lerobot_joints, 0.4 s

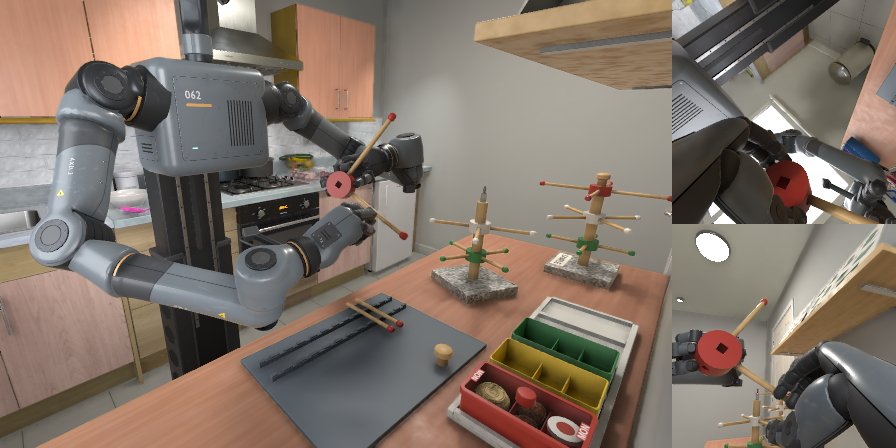R joints 19 28 -35 81 -38 54 106, 502 28 275, -22 91 -36, 51 42 75, 23, tips 16 27 124, 25 66 125, 6 66 125, -13 40 66. L joints 13 58 -25 106 -46 77 -4, 425 85 340, 34 -93 -12, 93 31 22, 46, tips 16 -15 123, 26 -77 125, 6 -78 125, -14 -43 56. Torso joints 832. Base. Camera 873 -457 474, -62 72 -30, 76 65 0
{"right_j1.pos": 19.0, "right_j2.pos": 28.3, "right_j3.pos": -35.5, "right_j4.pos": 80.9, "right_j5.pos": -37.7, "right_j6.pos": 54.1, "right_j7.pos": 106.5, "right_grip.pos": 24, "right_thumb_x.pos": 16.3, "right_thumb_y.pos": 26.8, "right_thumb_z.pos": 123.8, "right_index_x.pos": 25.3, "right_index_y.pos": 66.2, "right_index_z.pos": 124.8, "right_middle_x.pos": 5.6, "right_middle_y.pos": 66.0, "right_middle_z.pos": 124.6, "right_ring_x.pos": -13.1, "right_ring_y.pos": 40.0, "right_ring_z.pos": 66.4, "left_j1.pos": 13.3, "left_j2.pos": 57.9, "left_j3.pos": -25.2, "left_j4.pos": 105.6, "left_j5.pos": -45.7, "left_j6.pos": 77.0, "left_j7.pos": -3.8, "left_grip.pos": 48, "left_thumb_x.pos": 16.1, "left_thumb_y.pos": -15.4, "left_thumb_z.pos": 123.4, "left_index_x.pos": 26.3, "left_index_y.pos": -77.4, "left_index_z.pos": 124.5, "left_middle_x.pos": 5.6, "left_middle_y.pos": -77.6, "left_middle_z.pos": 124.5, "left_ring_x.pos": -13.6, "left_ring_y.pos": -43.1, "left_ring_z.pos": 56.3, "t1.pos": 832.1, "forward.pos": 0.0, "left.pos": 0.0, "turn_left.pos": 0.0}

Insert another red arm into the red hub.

{"right_j1.pos": 22.4, "right_j2.pos": 33.6, "right_j3.pos": -40.7, "right_j4.pos": 80.9, "right_j5.pos": -45.8, "right_j6.pos": 52.1, "right_j7.pos": 105.6, "right_grip.pos": 24, "right_thumb_x.pos": 16.5, "right_thumb_y.pos": 26.9, "right_thumb_z.pos": 123.8, "right_index_x.pos": 25.1, "right_index_y.pos": 66.2, "right_index_z.pos": 124.8, "right_middle_x.pos": 5.6, "right_middle_y.pos": 65.8, "right_middle_z.pos": 124.5, "right_ring_x.pos": -13.2, "right_ring_y.pos": 39.9, "right_ring_z.pos": 66.5, "left_j1.pos": 6.9, "left_j2.pos": 60.3, "left_j3.pos": -19.5, "left_j4.pos": 113.1, "left_j5.pos": -53.3, "left_j6.pos": 68.7, "left_j7.pos": -12.0, "left_grip.pos": 32, "left_thumb_x.pos": 20.3, "left_thumb_y.pos": -55.6, "left_thumb_z.pos": 110.5, "left_index_x.pos": 24.3, "left_index_y.pos": -54.4, "left_index_z.pos": 119.7, "left_middle_x.pos": 5.6, "left_middle_y.pos": -55.6, "left_middle_z.pos": 117.3, "left_ring_x.pos": -13.5, "left_ring_y.pos": -43.2, "left_ring_z.pos": 56.2, "t1.pos": 832.1, "forward.pos": 0.0, "left.pos": 0.0, "turn_left.pos": 0.0}
